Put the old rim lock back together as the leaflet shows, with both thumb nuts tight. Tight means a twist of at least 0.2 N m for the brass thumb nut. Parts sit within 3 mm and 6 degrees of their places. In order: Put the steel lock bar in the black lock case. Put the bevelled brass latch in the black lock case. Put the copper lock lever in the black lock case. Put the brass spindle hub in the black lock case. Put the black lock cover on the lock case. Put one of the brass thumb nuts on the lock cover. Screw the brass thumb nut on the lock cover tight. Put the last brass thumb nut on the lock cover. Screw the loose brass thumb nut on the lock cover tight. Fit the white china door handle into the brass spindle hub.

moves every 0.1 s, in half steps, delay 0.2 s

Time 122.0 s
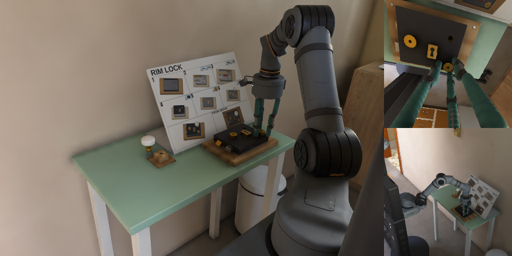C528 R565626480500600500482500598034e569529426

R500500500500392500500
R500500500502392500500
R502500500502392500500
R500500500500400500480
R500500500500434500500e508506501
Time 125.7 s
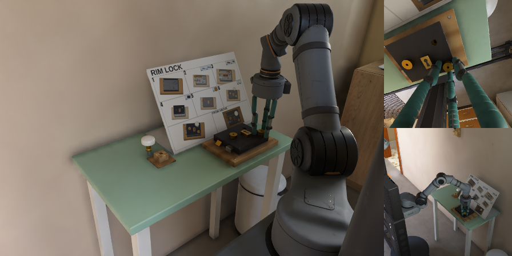C528 R566626480500600500548500587035e568528426

R476436492502476502500
R457436485504458504500
R437460480506440504500
R423486477508428504500
R419498475510424505500
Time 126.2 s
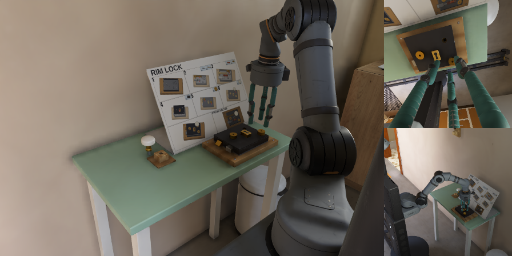C528 R561613479498600502533499595049e566523421

R421500475512424505500
R423498475512424503500
R423498475512426503500
R421500475514426503500e489496479
R421500475516426501500
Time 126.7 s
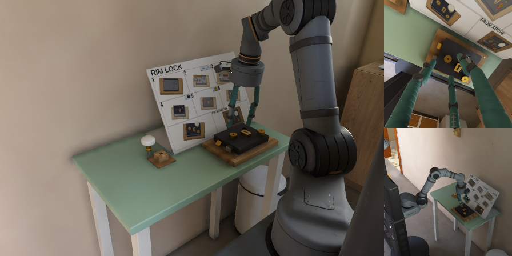C528 R539611472492599508462489592066e560519412

R423498475516426499500
R419498475516424499500
R419500475518424499500
R423498475520426497500
R423498475520428495500
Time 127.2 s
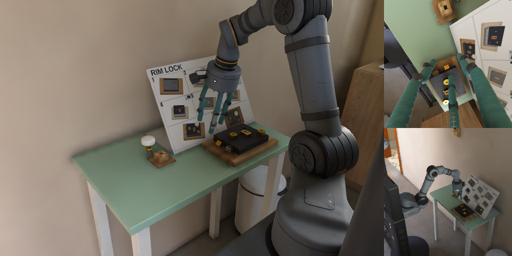C528 R517611465484598514411480542066e555518406

R421498475522428495500
R423500477522428493500
R425500479523430491500
R425502483523436489500
R429504489523440487500
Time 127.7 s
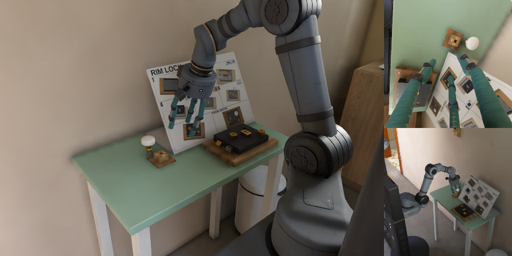C528 R496610458477595520406484470066e548517403

R436506496523446485500
R444510504521454483500
R449514513519464479500
R459518519515474481500
R471516516511482487500
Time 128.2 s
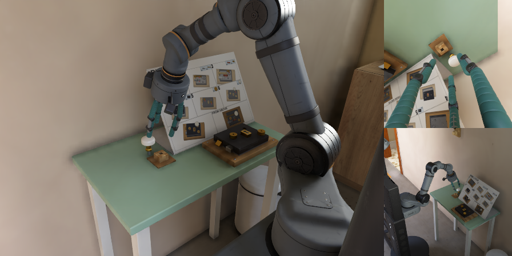C528 R477612456477594527436507423066e536519403

R485514509506492492500
R494508506
R498506502
R500502502500498500500
hold
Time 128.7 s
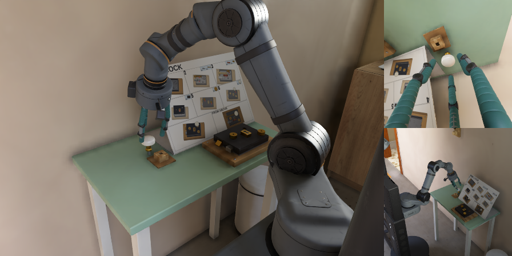C528 R470616460484593532450520416066e526523405

R500500500
hold
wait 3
R496516508500502500500
R493534516e487522517
R491544517
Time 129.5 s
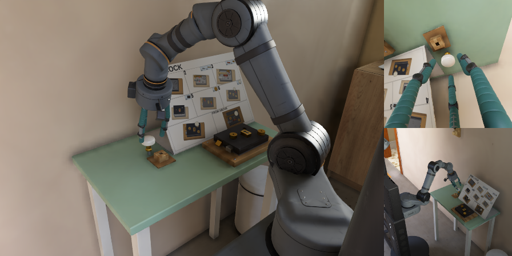C528 R470616460484593532451520415066e526523405

R493542516
R493536514
R495528510
R498514506
hold
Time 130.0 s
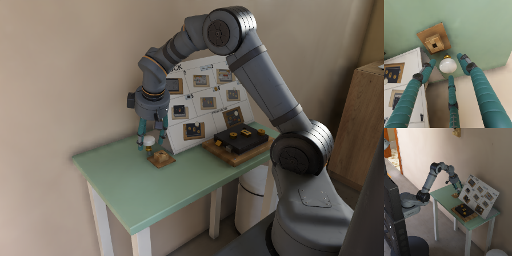C528 R468627464484594532450520416066e521529410

hold
R500500500500500500467
hold
hold
hold
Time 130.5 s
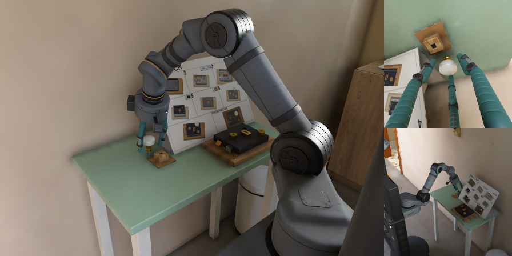C528 R468628465484593532450520416066e520530411

hold
hold
hold
hold
hold
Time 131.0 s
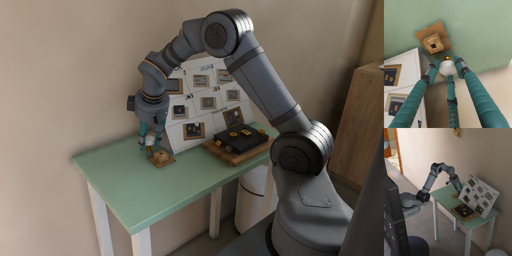C528 R468628465484593532450520416044e520530411

hold
R500478498
R502452498
R506422496
R516408495
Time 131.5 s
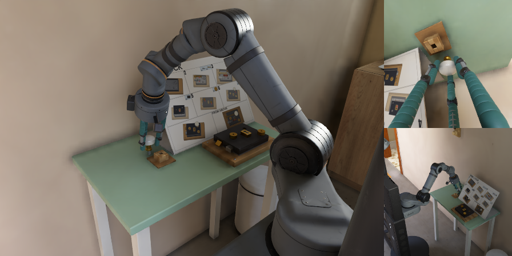C528 R468627465484593532450520416044e521529410

R541422489500500500500
R567450488
R588478504500498500500
R599496522500496500500
R604504535498496500500
